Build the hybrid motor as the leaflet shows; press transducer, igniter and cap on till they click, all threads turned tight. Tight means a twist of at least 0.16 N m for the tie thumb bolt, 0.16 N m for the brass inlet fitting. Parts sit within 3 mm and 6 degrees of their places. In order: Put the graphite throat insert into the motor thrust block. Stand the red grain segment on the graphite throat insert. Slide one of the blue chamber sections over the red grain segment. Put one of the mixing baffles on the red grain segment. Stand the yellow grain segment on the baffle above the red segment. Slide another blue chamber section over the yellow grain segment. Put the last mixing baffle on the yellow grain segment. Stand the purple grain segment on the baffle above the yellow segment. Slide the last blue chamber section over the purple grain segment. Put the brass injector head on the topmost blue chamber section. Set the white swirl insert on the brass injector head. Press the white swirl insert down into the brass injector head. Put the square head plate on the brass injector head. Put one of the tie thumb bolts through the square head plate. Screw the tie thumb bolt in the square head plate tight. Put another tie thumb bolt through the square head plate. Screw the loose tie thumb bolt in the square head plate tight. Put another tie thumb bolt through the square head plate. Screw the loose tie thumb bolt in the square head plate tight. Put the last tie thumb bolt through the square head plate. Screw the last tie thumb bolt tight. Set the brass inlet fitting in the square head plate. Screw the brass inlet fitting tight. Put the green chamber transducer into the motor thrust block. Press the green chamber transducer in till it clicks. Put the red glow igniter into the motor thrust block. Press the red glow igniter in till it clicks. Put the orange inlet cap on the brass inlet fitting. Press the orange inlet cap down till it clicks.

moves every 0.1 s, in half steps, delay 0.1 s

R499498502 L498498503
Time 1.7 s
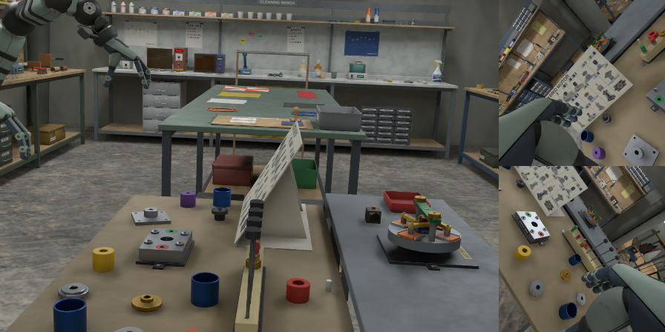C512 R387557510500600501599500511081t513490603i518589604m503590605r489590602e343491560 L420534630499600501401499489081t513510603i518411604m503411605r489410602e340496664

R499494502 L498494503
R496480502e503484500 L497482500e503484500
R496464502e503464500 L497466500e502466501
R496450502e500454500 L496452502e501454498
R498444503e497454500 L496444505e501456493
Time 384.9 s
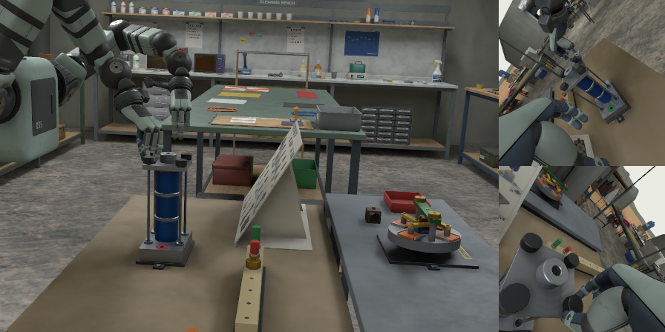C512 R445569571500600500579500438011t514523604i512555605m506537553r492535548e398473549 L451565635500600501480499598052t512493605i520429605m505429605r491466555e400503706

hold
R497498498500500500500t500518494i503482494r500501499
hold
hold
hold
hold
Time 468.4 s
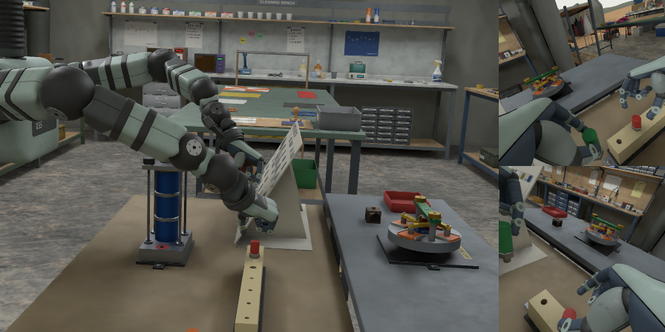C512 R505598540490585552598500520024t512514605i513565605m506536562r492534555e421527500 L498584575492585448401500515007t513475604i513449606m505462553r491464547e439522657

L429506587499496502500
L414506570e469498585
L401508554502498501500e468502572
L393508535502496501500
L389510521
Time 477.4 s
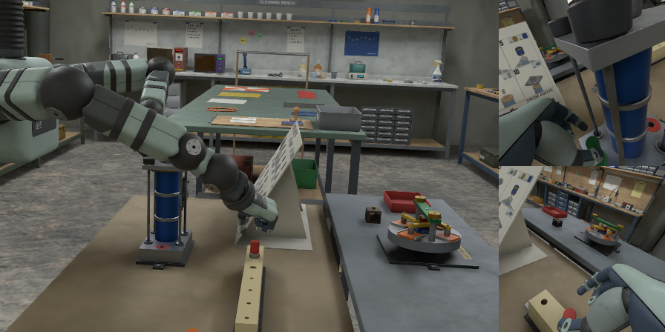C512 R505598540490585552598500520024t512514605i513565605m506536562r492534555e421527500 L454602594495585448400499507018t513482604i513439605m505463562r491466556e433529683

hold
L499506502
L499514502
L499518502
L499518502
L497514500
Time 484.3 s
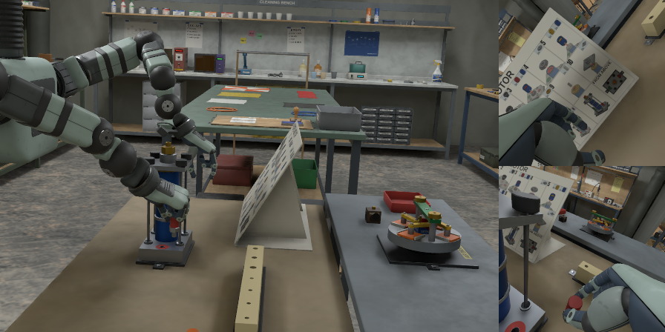C512 R462596548500585552600499502006t513526604i513552606m506538553r491536547e394522478 L469592632500600500400500508021t513484604i513437606m505464562r491466555e423511689

R465534564500508500500e557510535
R479534539500508500500
R492528519
R498516506501504498500
hold
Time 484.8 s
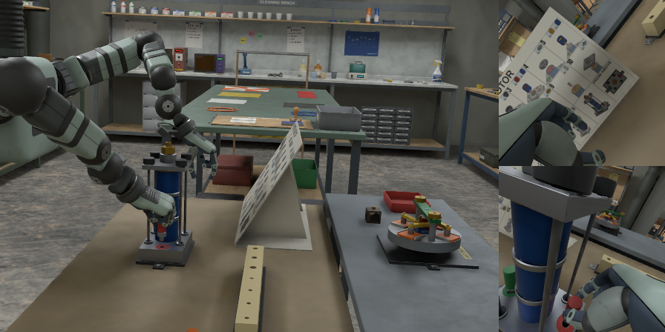C512 R453605564503585553600500495006t513526604i513552606m506538553r491536547e406525485 L470592633500600500400500508021t513484604i513437606m505464562r491466555e423511689

R497498500500500500500
hold
hold
hold
hold
R498500499
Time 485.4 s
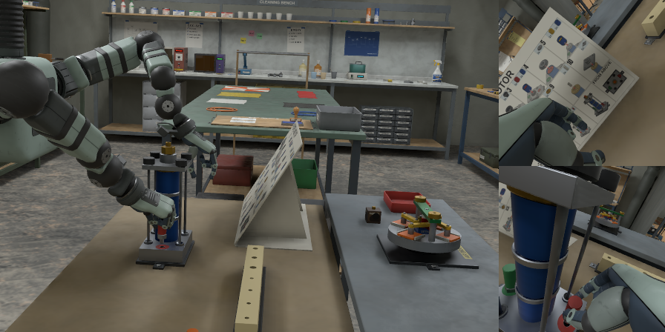C512 R453605564503585553600500494006t513526604i513552606m506538553r491536547e406525485 L470592633500600500400500508021t513484604i513437606m505464562r491466555e423511689

R500500497
hold
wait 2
R498500503
R498504503498500499500
R498508503
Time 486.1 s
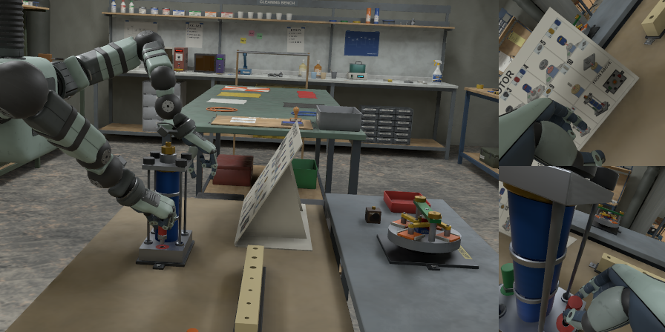C512 R453606564503585553600500494006t513526604i513552606m506538553r491536547e406525485 L470592632500600500400500508021t513484604i513437606m505464562r491466555e423511689

R499510502
R499510502
R499508502
R497510500
R498510499
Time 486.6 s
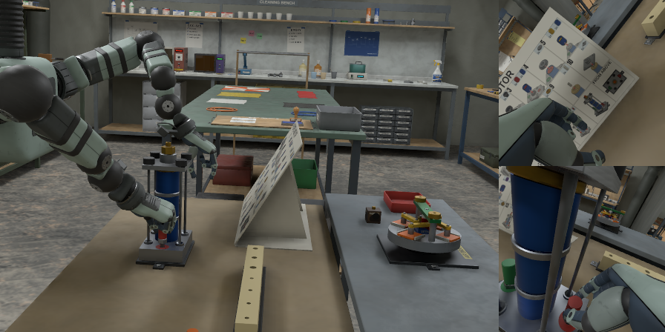C512 R453608565504585552600499494006t513526604i513552606m506538553r491536547e408527486 L470592632500600500400500508021t513484604i513437606m505464562r491466555e423511689

R498508499
R497506500
R497504500
hold
hold
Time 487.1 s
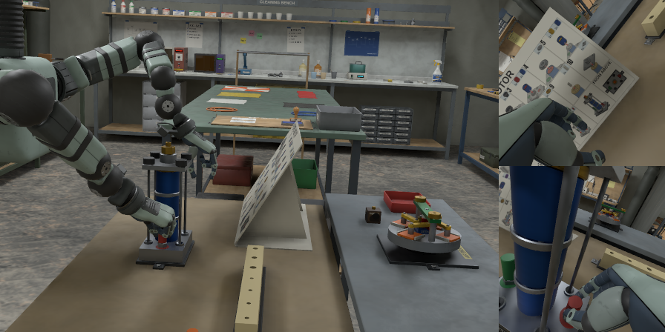C512 R453610564504585552600499494006t513526604i513552606m506538553r491536547e408529486 L470592632500600500400500508021t513484604i513437606m505464562r491466555e423511689

Rt501506498i501493498
R499498502t499500500i500499500
Rt500499500i500501500
R499496502
R497486500t500499500i500501500
R497478500i500501500
R497476500t500495500i500505500
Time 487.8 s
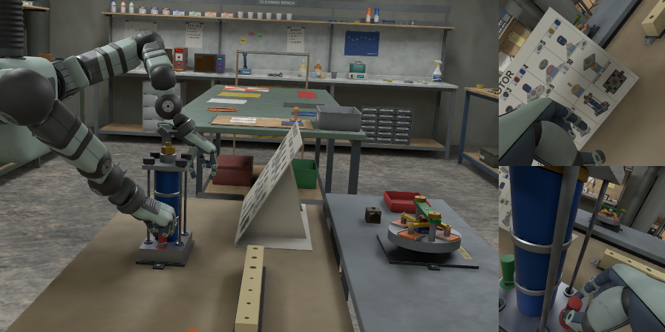C512 R453609564504585552600499494010t513524605i513554606m506538553r491536547e408528486 L470592632500600500400500508021t513484604i513437606m505464562r491466555e423511689

R498480499t500495500i500506500m500499504r500499504
R500488500t500496500m500500505
Rm499500506r500500505
Rm499500505r501499505
Rm500500504
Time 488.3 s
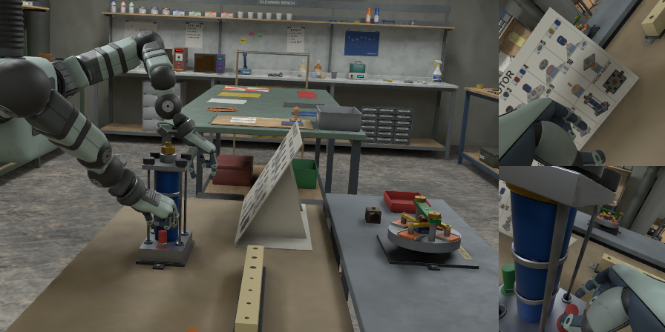C512 R453606564504585552600499494017t512519605i513560606m506537558r491535551e407525486 L470592633500600500400500508021t513484604i513437606m505464562r491466555e423511689

Rt500503500i500496500m500500503r500499503
R496500499t500506500i500493500m500500502
R494500498i500493500r500500501
Rt500505500i500493500
Rt500504500i500493500
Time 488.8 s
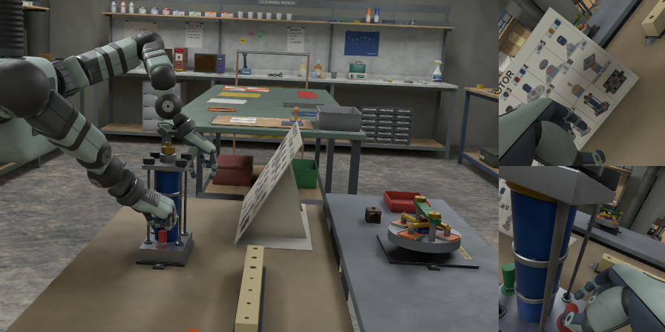C512 R453606564504585552600499494010t512523605i513555606m505537562r491534555e407525485 L470592633500600500400500508021t513484604i513437606m505464562r491466555e423511689

Rt500505500i501493500
Rt500505500i501492499
Rt500505500i501493499
Rt500505500
Rt500505500
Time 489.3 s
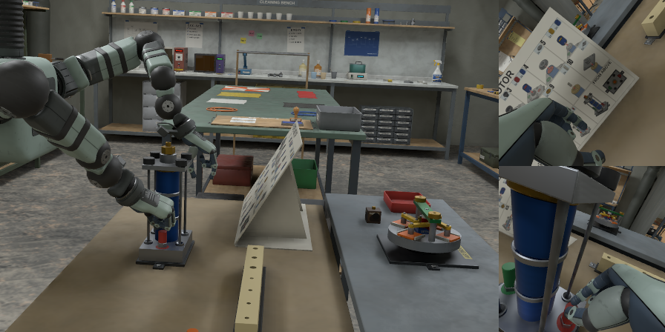C512 R453606564504585552600499494000t513530605i514545606m505537562r492534555e406525485 L470592633500600500400500508021t513484604i513437606m505464562r491466555e423511689

Rt500505500
Rt500504499i501495499
Rt501510496i502489496m500500498r500500499
Rt501510496i502489496m500500497r500500497
Rt501505498i501495498
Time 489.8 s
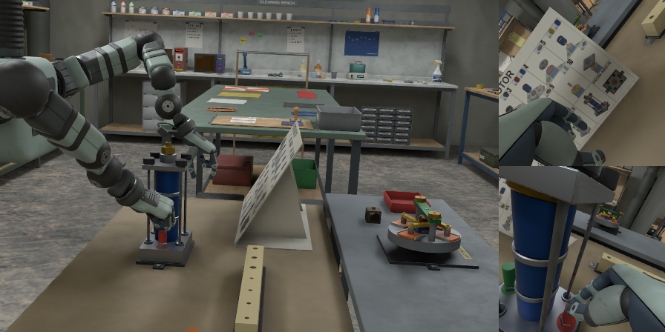C512 R453606564504585552600499494000t512534605i514542605m505537562r492534555e406525485 L470592633500600500400500508021t513484604i513437606m505464562r491466555e423511689

Rm500500497
R501502498t500503499i500498499m500500497r500500498
R502506497t500503499i500501500m500500499r500500499
R500508497m500500501r500500501
R498510499m500500502
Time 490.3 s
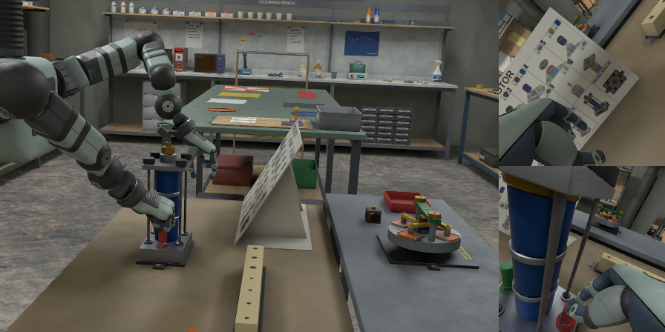C512 R454607564504585552600499494000t512532605i515540605m505537558r492534552e407526485 L470592633500600500400500508021t513484604i513437606m505464562r491466555e423511689

R497512500t500510497i501493497m500500501r500500501
R497514500t500512496i501491496m500500499r500501499
R497518500t500513495i501490495
R497522500t500515495i502489495m500500498r500500498
R497524500t500516494i501489494m500500498r500500498
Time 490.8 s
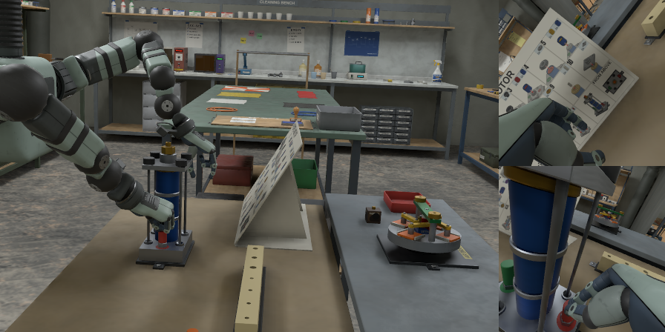C512 R453607564504585553600499494000t515532605i518538604m505537558r492535552e407527485 L469591632500600500400500508021t513484604i513437606m505464562r491466555e424511689

R498524499t499517494i499488494
R497526500t501518493i502485492m500500498r500501498
Rt502520493i503484492
Rt502521492i503483491
Rt502522492i503482491m500501499r500500499
Rt502522491i503482491m500501499
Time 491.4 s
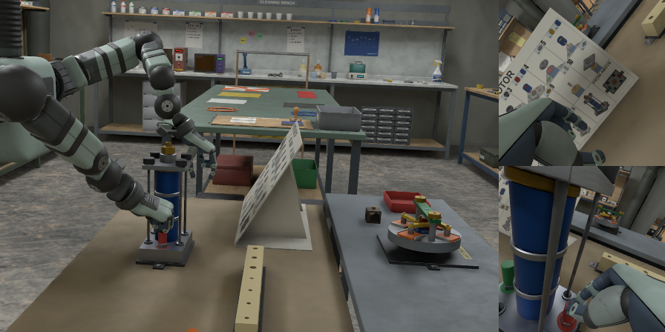C512 R453607564505584554600498494000t513532605i515539604m505537555r492535549e406527485 L469592632500600500400500508021t513484604i513437606m505464562r491466555e424511689

R497520500t501514494i501491495m500500501r500500501
R499512502t500498499i499508501m500499504r500499504
R499504502t499487500i497519501m500499507r500498506
R498496503t499485500i498521501r500499506
R496494502t499484500i497522501m500500504
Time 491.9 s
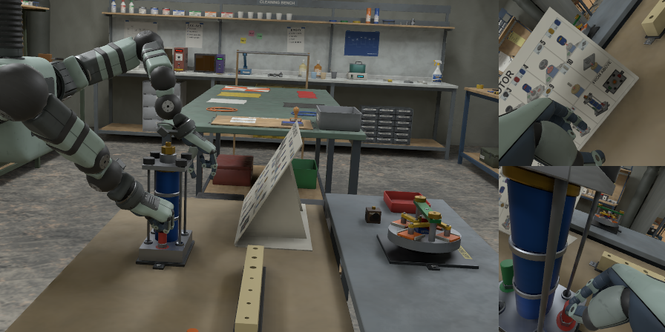C512 R453607564504585553600499494000t513531604i515542604m505536558r492534552e407526485 L470592632500600500400500508021t513484604i513437606m505464562r491466555e424511689

R497494500t499492500i497518501
Rt500498500i499504500
Rt500501500i500498500
hold
hold
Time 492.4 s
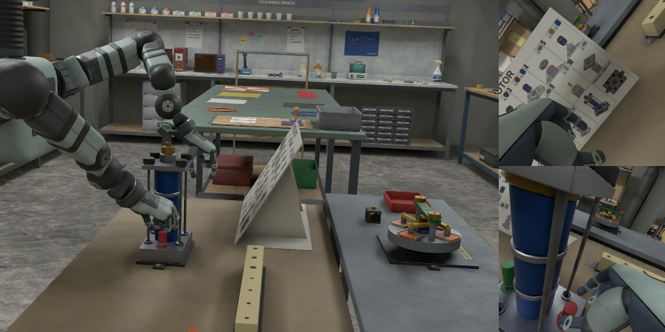C512 R453607564504585552600499494021t512517605i512564605m505536562r492534556e406526485 L470592633500600500400500508021t513484604i513437606m505464562r491466555e423511689

R499504502
R497510500
R497514500
R497514500
R499512502
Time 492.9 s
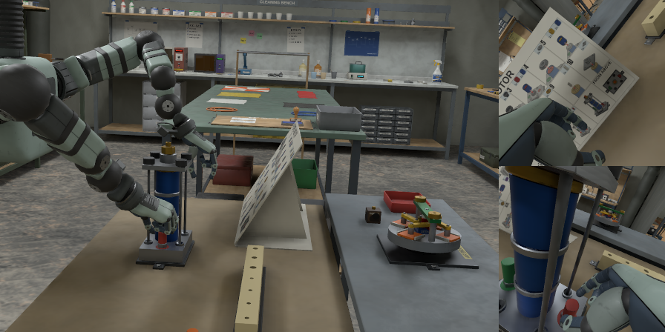C512 R453608564504585552600499494018t512518604i513561605m505536562r492534556e407527485 L470592633500600500400500508021t513484604i513437606m505464562r491466555e423511689

R500510500
hold
R497502500
hold
hold
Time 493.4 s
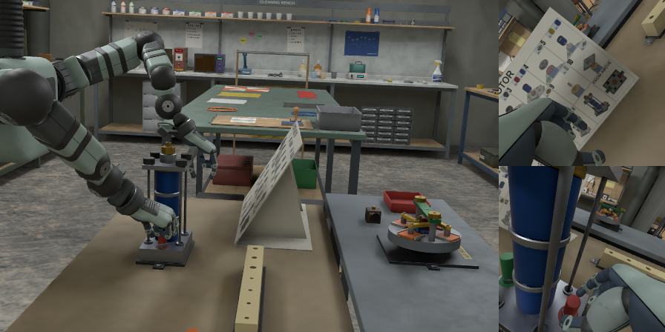C512 R453611564504585552600499494018t512518604i513561605m505536562r492534556e408528486 L470592633500600500400500508021t513484604i513437606m505464562r491466555e423511689

Rt500501500
Rt500504500i500496500
hold
Rt500504500
Rt500504500i500496500
Rt500504500i500496500
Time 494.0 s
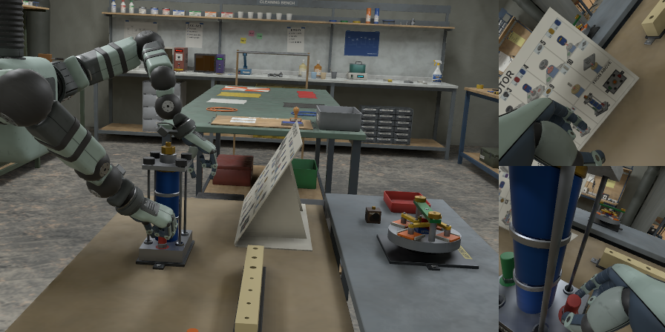C512 R453611564504585552600499494012t513522604i513557605m505536562r492534556e408529486 L470592633500600500400500508021t513484604i513437606m505464562r491466555e423511689

Rt500504500i500496500
Rt500504500i500496500
Rt500504500i500501500
Rt500503499i500496499r500500499
Rt501508497i501491497m500500498r500500497
Rt501511496i502487496m500500497
hold
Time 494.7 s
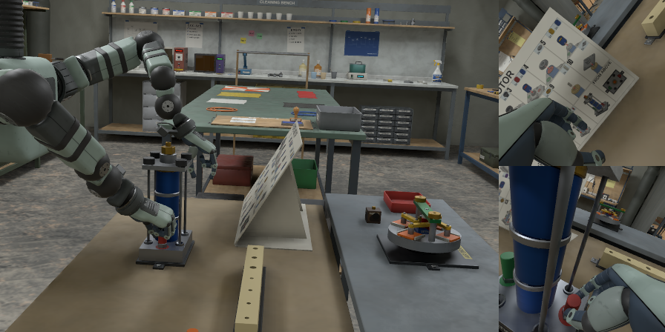C512 R453611564504585552600499494006t513527604i513553605m505537561r492534554e408529486 L470592633500600500400500508021t513484604i513437606m505464562r491466555e423511689

Rt501511497m500500497r500500498
Rm500500497r500500498
R499496502r500500498
Rm500500497r500500498
R499494502
R497492500m500500497r500500498
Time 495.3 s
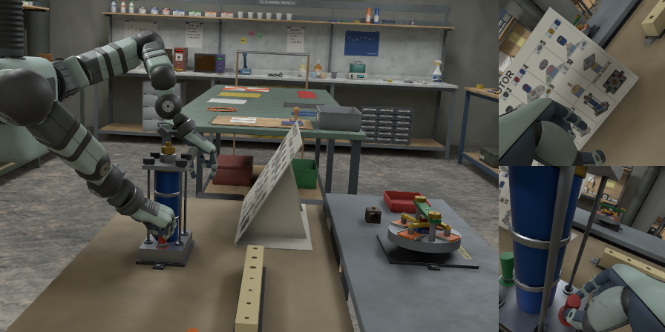C512 R453611564504585552600499494006t512527604i513553605m505537556r492534550e408528486 L470592632500600500400500508021t513484604i513437606m505464562r491466555e423511689

hold
Rm500501498r500501498
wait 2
R499496502t501506498i501494498
R499498502t501500500i500499500m500499501r500499501
Rt500499500i500501500
Ri500501500
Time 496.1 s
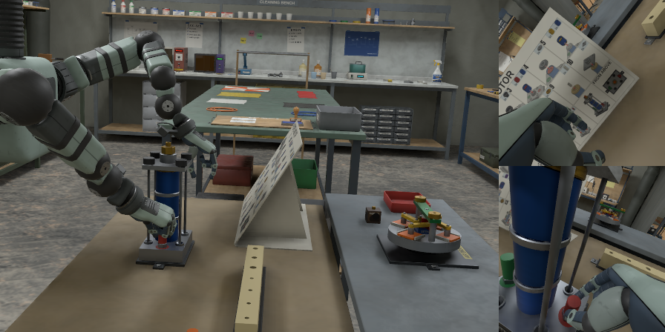C512 R453610564504585552600499494008t511526604i513554605m505537554r492535548e408528486 L470592632500600500400500508021t513484604i513437606m505464562r491466555e423511689

Rt501500500i500501500
R498496499497500500500t500499500i500501500
R498476499494500501500t501495500i500505500
R497450498490500500500t501489500i500509500m500500502r500500503e497454508
R496424489487500500500t501491500i500507500m500500505r500500505e485432509
R496410479486500502500m500500505e471420505
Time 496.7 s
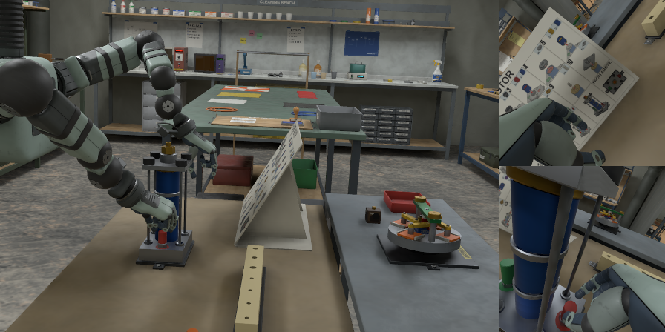C512 R453605564504587549600499494015t512521604i513559605m505537555r492534549e407523486 L470592632500600500400500508021t513484604i513437606m505464562r491466555e423511689

R500412464486500502500m500500505r500500504e457430496
R507424449486500502500m500500504e447450483
R517458427486500502500
R525492410486500502500
R529514403487500500500
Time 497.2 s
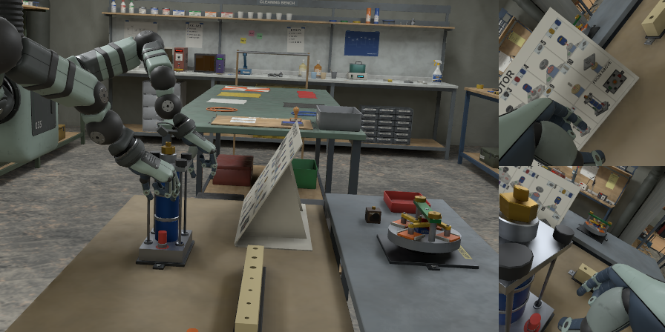C512 R455586552503592538600499494022t512515604i513563605m505536562r492534555e395509483 L469592633500600500400500508021t513484604i513437606m505464562r491466555e423511689

R529520406487500500500
R528522407487500500500
R529526408487500500500
R529530408487500500500
R528532410486500502500
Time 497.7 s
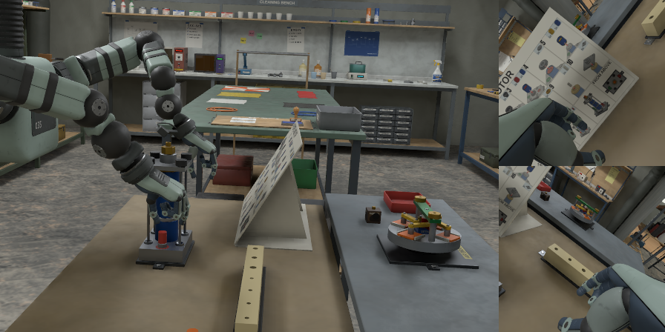C512 R462591529502596529600500495023t512515604i513563605m505536562r492534555e386516476 L470592632500600500400500508021t513484604i513437606m505464562r491466555e423511689

R528532410487500500500e501520496
R528534413487500500500e507518498
R528536413487500500500
R528538413487500500500
R526542416487500500500
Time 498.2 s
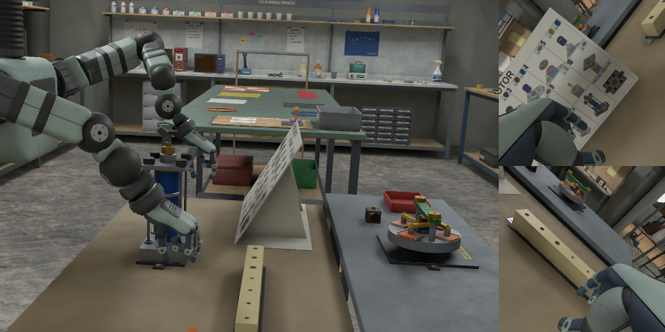C512 R470601502501599516600500495023t512515604i513563605m505536562r492534555e386521475 L470591632500600500400500508021t513484604i513437606m505464562r491466555e423511689

R525544420487500500500
R523544432486502499500
R519542447486502499500
R512534466487500500500
R504526482490500500500
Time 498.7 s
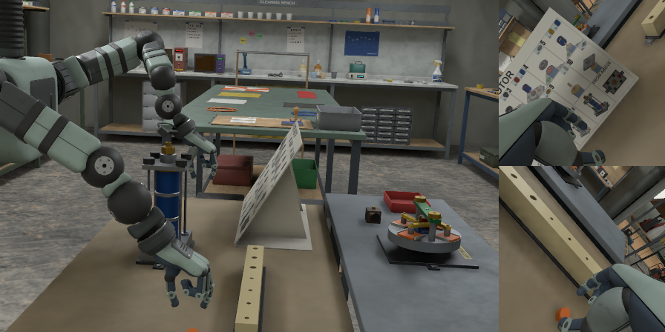C512 R477614481500600504600500494023t512515604i513563605m505536562r492534555e394524478 L470592632500600500400500508021t513484604i513437606m505464562r491466555e423511689

R501512496
R497502500
hold
hold
hold
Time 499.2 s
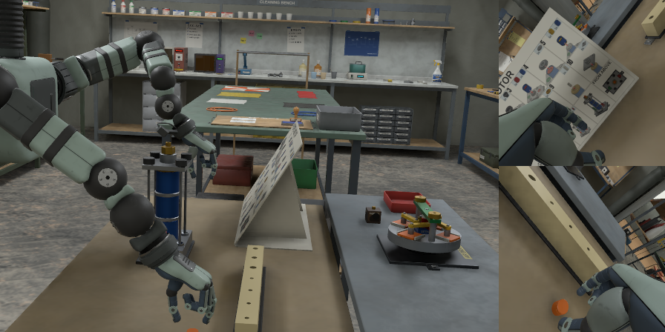C512 R477617478500600500600500494023t512515604i513563605m505536562r492534555e396526479 L470592632500600500400500508021t513484604i513437606m505464562r491466555e423511689

hold
hold
R498496503
hold
R498498503
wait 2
R500506503t500504500i500497500
R500516503t500505500i500495500
R500524503t500505500
R500524503t500504500i500495500
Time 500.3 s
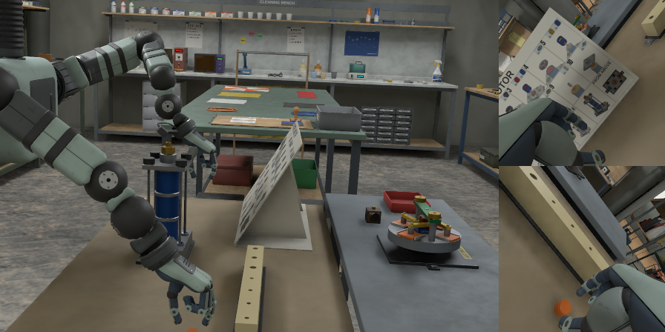C512 R478618479500600500600500494020t513516604i513562605m505536562r492534555e397527479 L469592632500600500400500508021t513484604i513437606m505464562r491466555e423511689

R499520502t500504500i500495500
R497512500t500504500
R497504500t500504500i500495500
Rt500504500i500495500
Rt500504500i500495500
